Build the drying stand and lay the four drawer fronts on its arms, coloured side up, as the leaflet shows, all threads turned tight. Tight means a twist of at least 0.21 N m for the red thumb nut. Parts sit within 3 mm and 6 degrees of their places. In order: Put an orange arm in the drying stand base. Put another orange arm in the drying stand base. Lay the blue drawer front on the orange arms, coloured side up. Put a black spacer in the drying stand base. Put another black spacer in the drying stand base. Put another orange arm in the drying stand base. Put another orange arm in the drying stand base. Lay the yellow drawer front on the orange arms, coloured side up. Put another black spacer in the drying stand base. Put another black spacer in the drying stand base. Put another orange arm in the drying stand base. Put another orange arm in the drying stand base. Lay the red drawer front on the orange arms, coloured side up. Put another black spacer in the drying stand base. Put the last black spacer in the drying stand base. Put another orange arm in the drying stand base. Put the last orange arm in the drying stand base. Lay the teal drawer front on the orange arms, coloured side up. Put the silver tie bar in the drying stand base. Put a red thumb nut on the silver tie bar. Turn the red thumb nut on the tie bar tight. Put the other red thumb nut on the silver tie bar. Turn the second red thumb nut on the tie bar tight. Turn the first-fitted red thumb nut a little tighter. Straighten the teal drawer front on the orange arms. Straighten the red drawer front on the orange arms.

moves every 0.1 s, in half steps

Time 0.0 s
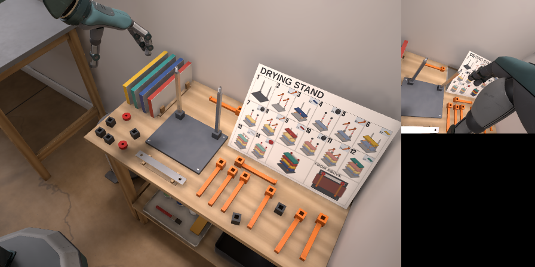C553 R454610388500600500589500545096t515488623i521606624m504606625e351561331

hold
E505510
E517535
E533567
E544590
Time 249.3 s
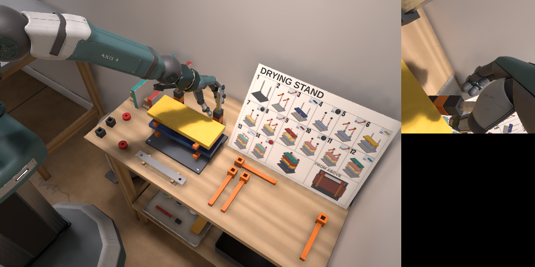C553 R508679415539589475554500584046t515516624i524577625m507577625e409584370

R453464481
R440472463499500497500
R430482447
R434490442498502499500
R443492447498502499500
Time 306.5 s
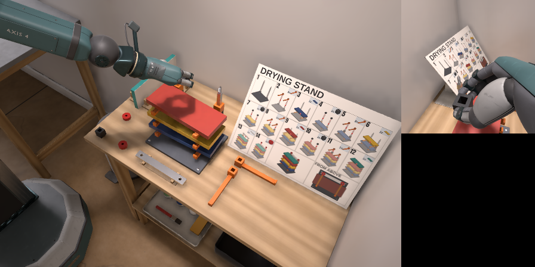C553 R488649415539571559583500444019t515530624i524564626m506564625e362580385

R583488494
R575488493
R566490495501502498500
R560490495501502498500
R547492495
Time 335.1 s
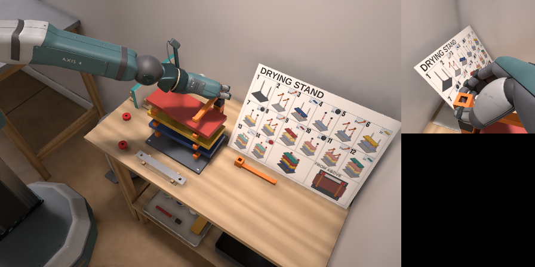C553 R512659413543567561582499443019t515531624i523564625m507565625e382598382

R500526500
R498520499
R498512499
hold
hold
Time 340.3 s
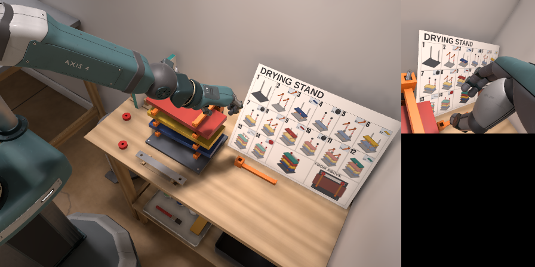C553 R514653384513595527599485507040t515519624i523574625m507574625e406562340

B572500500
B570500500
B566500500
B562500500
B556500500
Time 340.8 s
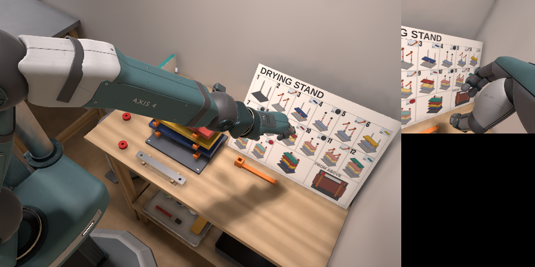C553 R540653366513595527599485507040t515519624i523574625m507574625e435562320

B550500500
B545500500
B537500500
B529500500
B521500500
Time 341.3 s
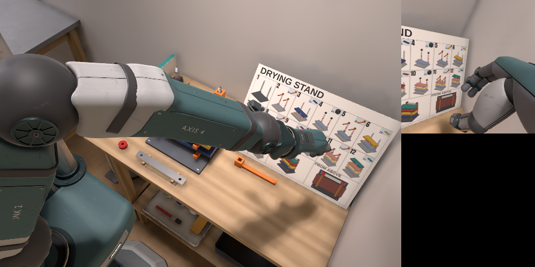C553 R558653353513595527599485507040t515519624i523574625m507574625e453562307

B513500500
hold
hold
hold
hold
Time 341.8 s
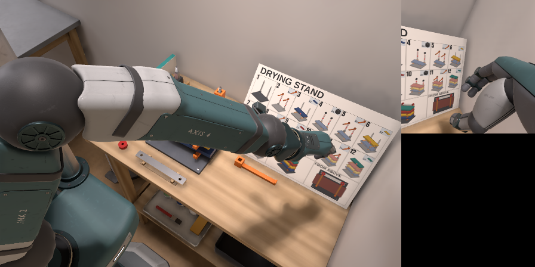C553 R560653352513595527599484507040t515519624i523574625m507574625e455562306

hold
hold
R487520517494490500500
R473544534485478500500
R460564549480470498500
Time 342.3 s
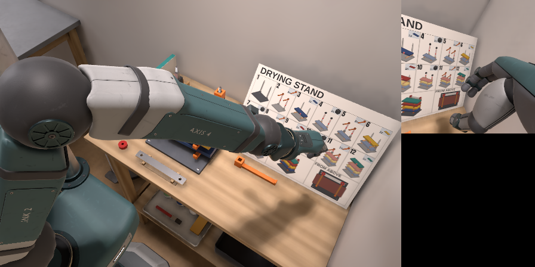C553 R558657355511597523598485515040t515519624i523574625m507574625e456563307

R454572555478464497500
R450576560476462497500
R450578562476460497500
R448578562476460497500
R448578562476458495500
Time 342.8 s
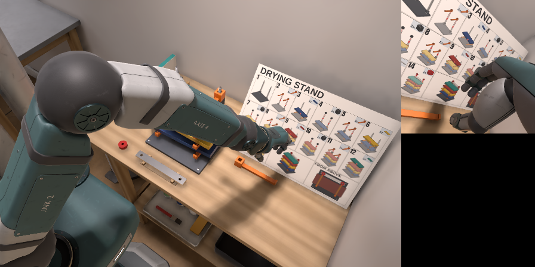C553 R546677369509599505586489549040t515519624i523574625m507574625e462568316

R448576562476458495500
R450576560479460494500
R454568555481464494500
R459560546485468495500
R466546538489474497500
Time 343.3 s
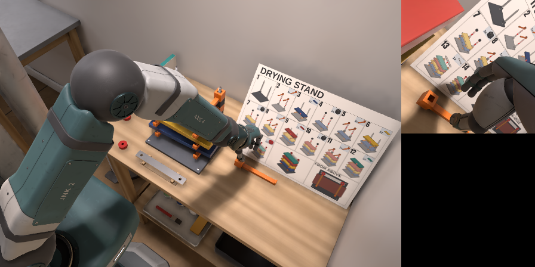C553 R534697383516598490562498578040t515519624i523574625m507574625e466576328

R474534530490482497500
R487518517496490499500
R492508506498496499500
R498500501
hold
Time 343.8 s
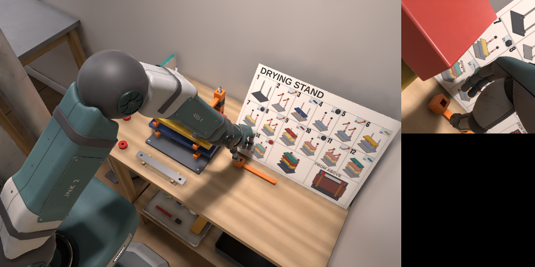C553 R531700386517598488557500582040t515519624i523574625m507574625e467579331

R499502502
R496522505
R495542509
R495550509500500500500
R498544508500500500500
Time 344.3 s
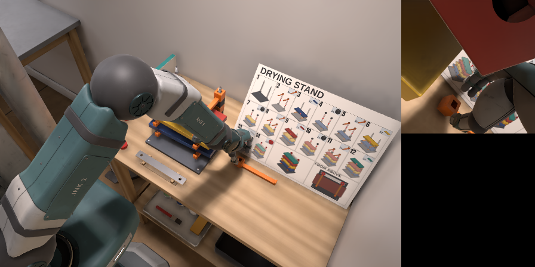C553 R530707387517598488557500582040t515519624i523574625m507574625e469583334

R499536504
R500528500500500500500
R500522500
R501518498
hold
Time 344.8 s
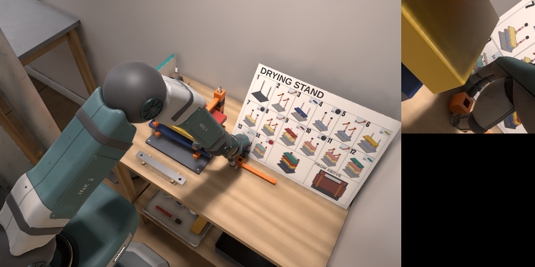C553 R530715387517598488557500582040t515519624i523574625m507574625e472588337

hold
hold
Rt500505501i500494500m500495501
Rt500511501i500488500m500489501
Rt500511500i500488500m500488500
Rt500504499i500498499m500497499
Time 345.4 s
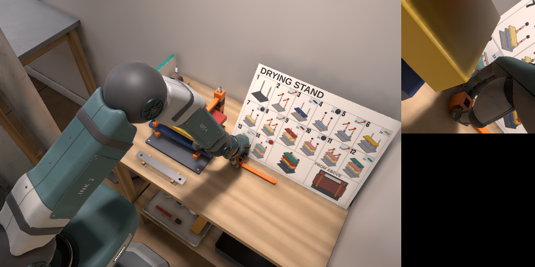C553 R531715387517598488557500582022t515527625i524564626m507565626e472588337

Rt501513496i499494498m499494497
Rt502525491i499489496m499490495
Rt503530488i498484495m499486494
R500490500
R500482500m499485494
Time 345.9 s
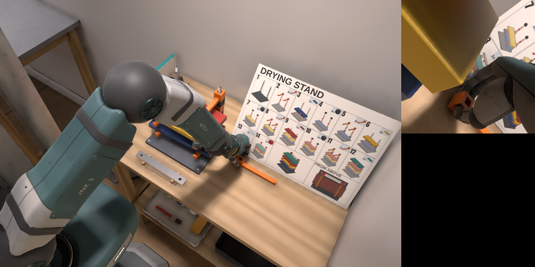C553 R531714387517598488557500582019t515530624i523564625m506564625e472588337

R500472500
R498468499t503528489m500486494
R493460496501502502500
R485454487502508507500t503526490i498485495m500487494
R465458471505520518500
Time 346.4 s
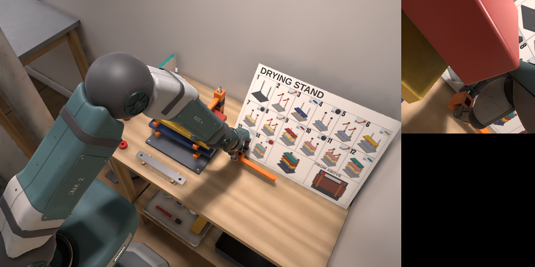C553 R529705386515598489559500581019t515530624i523564625m507564625e468581333

R445470454506532527500t502525491i498486495m499488495
R429478443507542533500t502524491
R422482439506548537500
R422484439506550537500
R424488441504554537500
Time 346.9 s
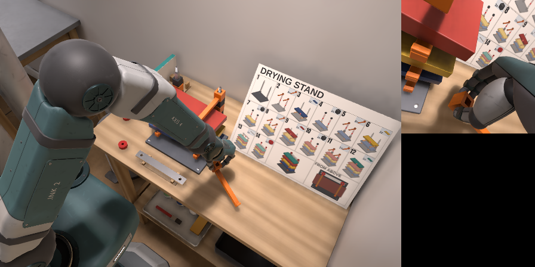C553 R508699372480598497584519552019t515530624i523564625m506564625e459570325

R432492448502554536500
R440498457500554534500
R448504464498556533500
R454508472497556532500
R459512477495556530500
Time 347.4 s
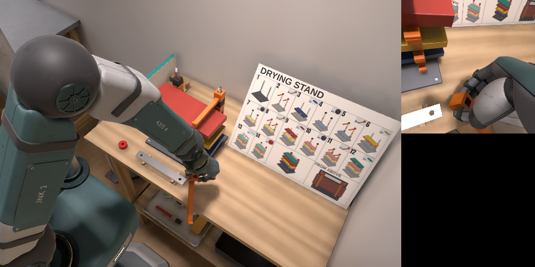C553 R493699363455588513589544507019t515530624i523564625m506564625e454566321

R463514483492556527500
R469516486491554524500
R476518491489550522500
R479516494488544517500
R485512495490536514500
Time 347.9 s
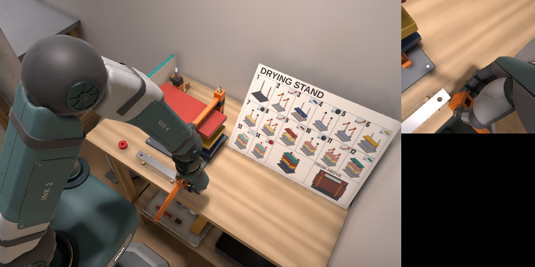C553 R485703361448581529573559465019t515530624i523564625m506564625e456567323

R490506497493520508500
hold
hold
hold
B503500500
R500500500 B513500500
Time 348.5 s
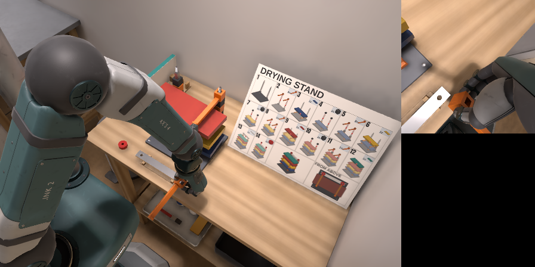C553 R485703360448580530569560460019t515530624i523564625m506564625e456568324

B527500500
B541500500
B552500500
B560500500
B564500500
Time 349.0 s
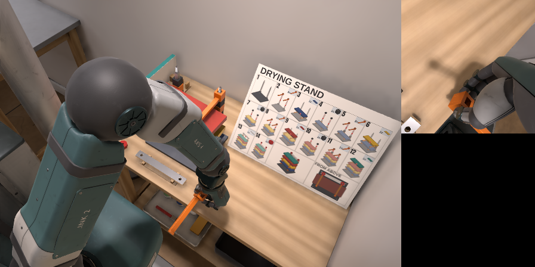C553 R502703348448580530569560460019t515530624i523564625m506564625e474568311

B564500500
B561500500
B555500500
B545500500
B532500500
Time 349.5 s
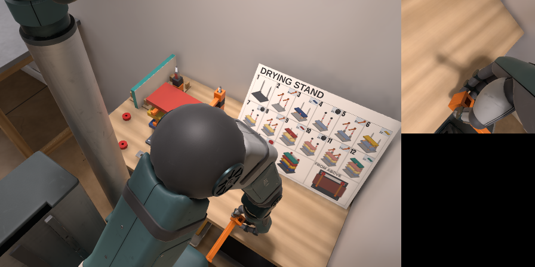C553 R527704331448580530569560460019t515530624i523564625m506564625e499568294

B517500500
hold
hold
hold
hold
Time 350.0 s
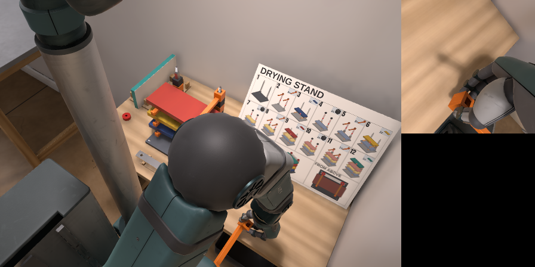C553 R530703329448580530569560460019t515530624i523564625m506564625e502568292

hold
R498500506494516507500
R494500513488532511500
R494500521481546515500
R491500522476554516500
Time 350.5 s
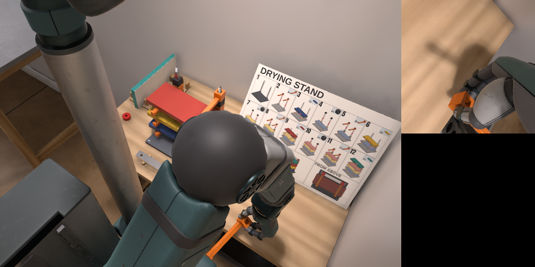C553 R530703331449579534556561444019t515530624i523564625m506564625e503570295

R491500524471558514500
R491500524467556511500
R490500526466554509500
R490500526463552504500
R492498525464548502500
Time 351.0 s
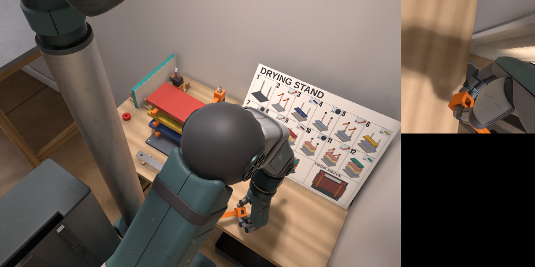C553 R527704337458584534518545412019t515530624i523564625m506564625e504576304

R492498525463544497500
R493498523464540495500
R493500523464538493500
R494500521467532492500
R495504517469528491500
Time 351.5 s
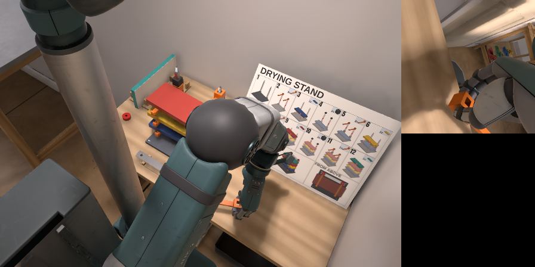C553 R526704343472594519483514403019t515530624i523564625m506564625e505585314

R495518515475524492500
R497532511479518494500
R498538508487510496500
R499534502t501523492
R502526499
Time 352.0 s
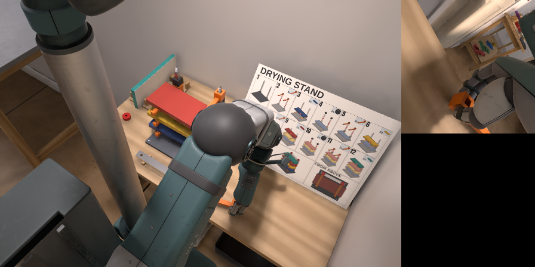C553 R525710346479598505468497405019t515530624i523564625m506564625e507595321

R502520499
R500516500
R500514500
hold
R501502498
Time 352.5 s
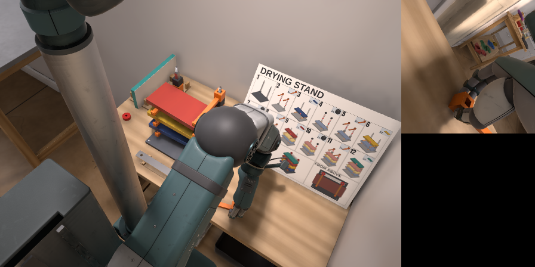C553 R525715346479598505468498405019t514530624i523563625m506564625e508598322

Rt503524491
hold
Rt502519494i499490497m500491497
Rt500506499i500496499m500497499
Rt500499500i500501500m500501500
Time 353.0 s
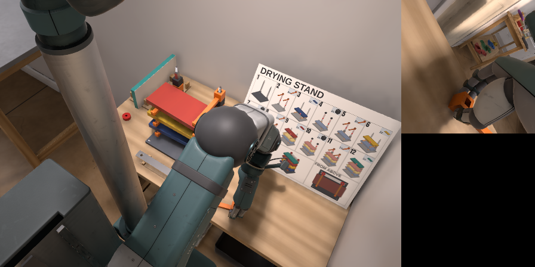C553 R525715346479598505468498405021t514528624i523564625m506565625e508598322

Rt500497500i500503500m500503500
Rt500496500i500505500m500505500
Rt501488500i500513500m500512500
Rt501490500i500510500m500510500
R500500500t501494500m500506500
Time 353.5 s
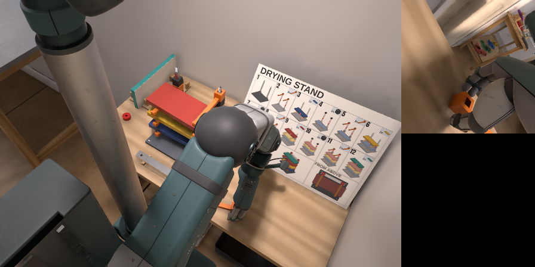C553 R525715346479598505468498405044t515517624i523576625m506577625e508598322

Rm500501500
hold
R500498500
R502486499500502500500
R507472498
R510460495502502501500
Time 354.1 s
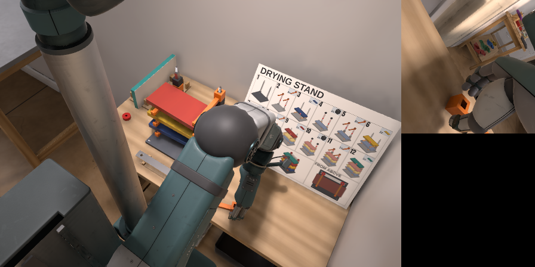C553 R526711346479598505467498406045t515517624i523577625m506577625e508596321

R514456489506502500500
R524460470518496501500
R535472446530490503500
R548486423546482501500
R555494408552476495500
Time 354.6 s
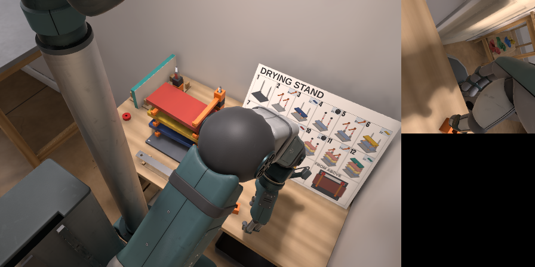C553 R533704336477594524473518405045t515517624i523577625m506577625e509583308

R557498400555472485500
R557500400551468478500
R553500407542468473500
R551500415532468470500
R542500429524472470500
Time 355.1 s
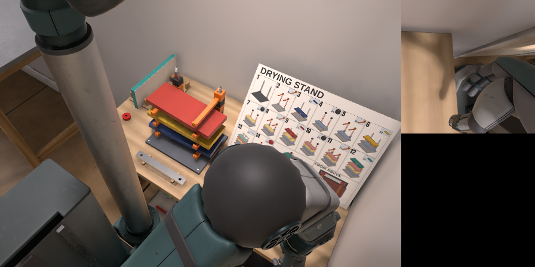C553 R549704311482582555506556418045t515517624i523577625m506577625e511570284

R534500443514478473500
R520500468507486483500
hold
hold
R500500500
hold
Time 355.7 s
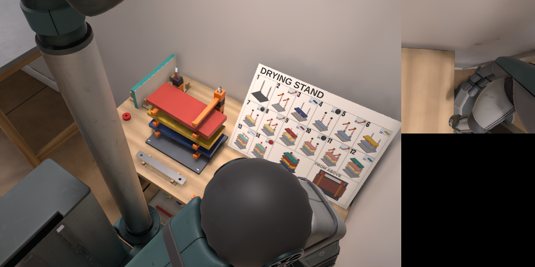C553 R554704304485580559522560423045t515517624i523577625m506577625e510568278

B495500500
B486500500
B476500500
B467500500
B457500500
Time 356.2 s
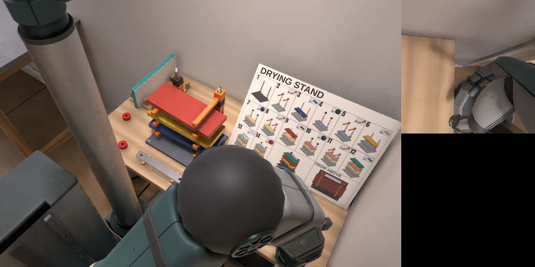C553 R547704309485580559522560423045t515517624i523577625m506577625e503568283

B449500500
B442500500
B437500500
B432500500
B430500500
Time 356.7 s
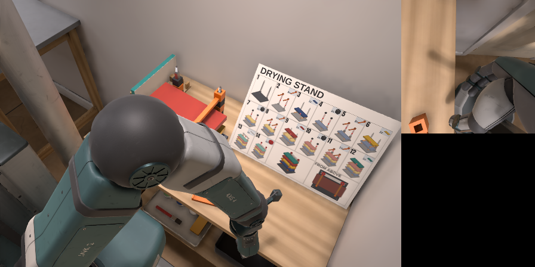C553 R522704326486580559522560423045t515517624i523577625m506577625e478568300

B428500500
B428500500
B429500500
B432500500
B437500500
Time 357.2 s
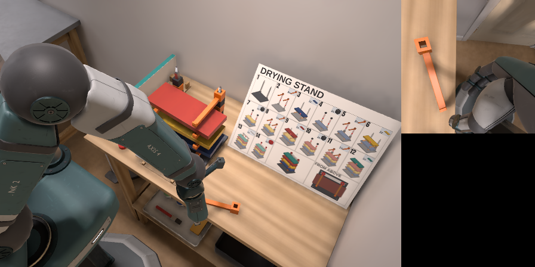C553 R491703347486580559522560423045t515517624i523577625m506577625e448568321

B442500500
B449500500
B456500500
B465500500
B475500500
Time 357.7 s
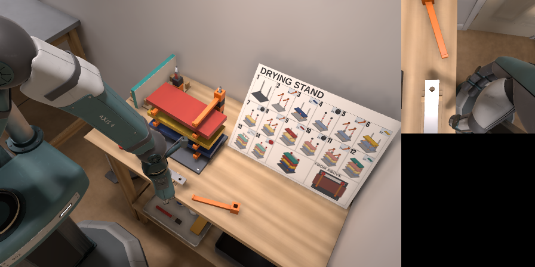C553 R470703362486580559522560423045t515517624i523577625m506577625e427568336

B485500500
hold
hold
hold
hold
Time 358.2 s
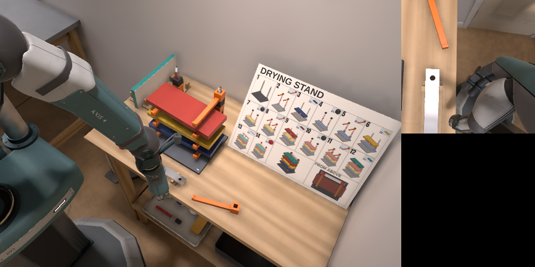C553 R468704364486580559522560423045t515517624i523577625m506577625e424568338

hold
R528500483503490489500
R560500468505478476500
R585498455503468468500
R596498452501464461500
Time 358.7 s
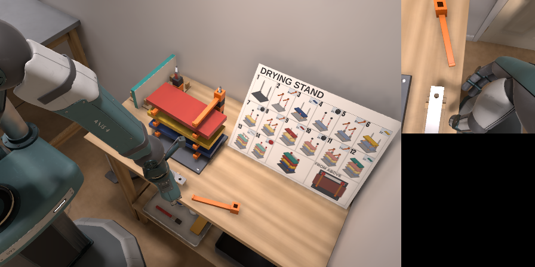C553 R475704360488580559536559428045t515517624i523577625m506577625e427569334

R604496448494460457500
R605498444489458455500
R605496444482458455500
R600498445478460456500
R592498451477464460500
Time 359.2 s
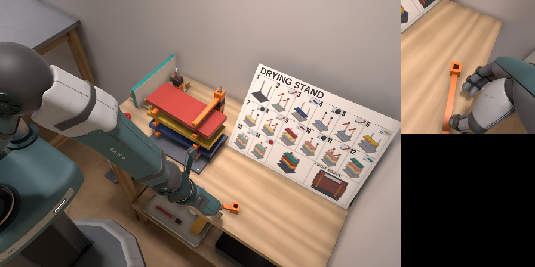C553 R502703346499587549577532445045t515517624i523577625m506577625e435574327

R582496456476468463500
R565496465478474470500
R547498475482482478500
R525500485491490487500
R511500493
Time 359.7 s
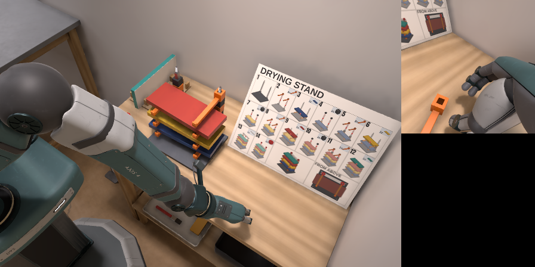C553 R520703337513593533593501463045t515517624i523577625m506577625e441579324

hold
hold
R507514517500496500500
R517528532501494498500
R521538535501494498500
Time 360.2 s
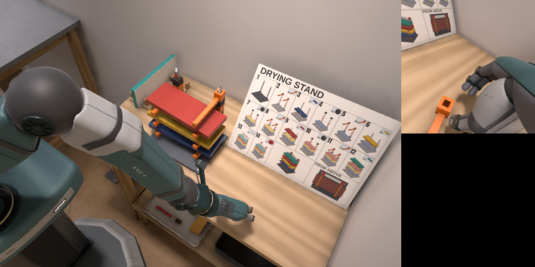C553 R522706340513593533594500465045t515517624i523577625m506577625e443582326

R516536530500494500500
R509530519
R504526514
R503522511
R502516507501498498500
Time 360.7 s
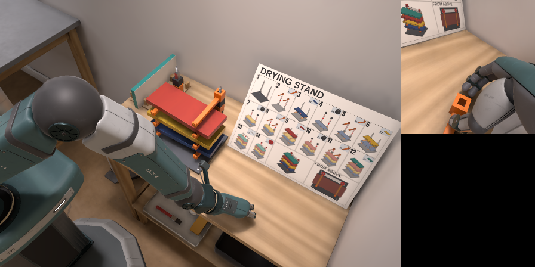C553 R525714345511593534595500468045t515517624i523577625m506577625e448588328

R501508504
hold
R500502500
hold
Rt500502500i500498500m500498500
Rt500512500i500489500m500488500
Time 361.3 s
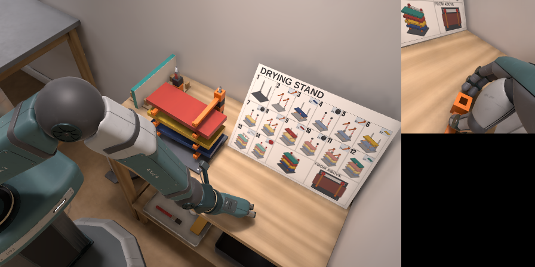C553 R525714346512593534595500468044t516517624i523576625m506576625e449589329

Rm500488500
Rt499511500i500489500m500488500
Rt499500500i500501500m500499499
Rt500510497i499497499m499495497
Rt501521492i499491497m499490495
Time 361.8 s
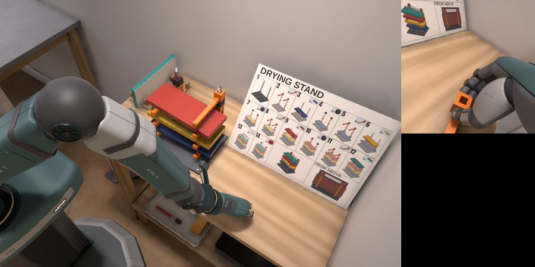C553 R525715346512593534595500468021t516529624i523566625m506566625e449589329

Rt502527489i499487496m499487494
Rt501520493i499490497m500489496
R501492498t500517495m500488496
R501482498
R500472500m499489496
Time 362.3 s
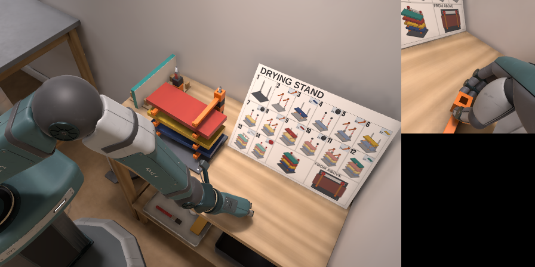C553 R525713345512593534595499468020t516530624i523564625m506564625e448588328

R500466500
R493458504
R483452509499498502500
R461450526499494502500
R435454541500490500500
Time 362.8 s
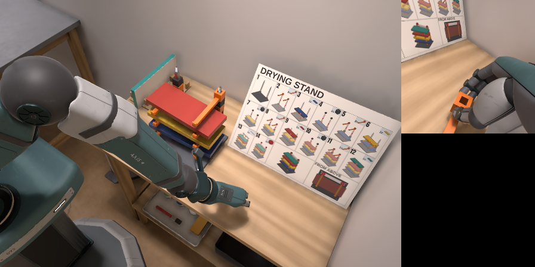C553 R521702348511593534595500470020t516529624i523564624m506564625e441579329

R416458550500486500500t501520493
R408460556500484500500t502523492i499489497m500489496
R407460558500484500500t502526490i499488496m500487495
R407460560501482502500t502528489i498487496m500486495
R409460560501482502500
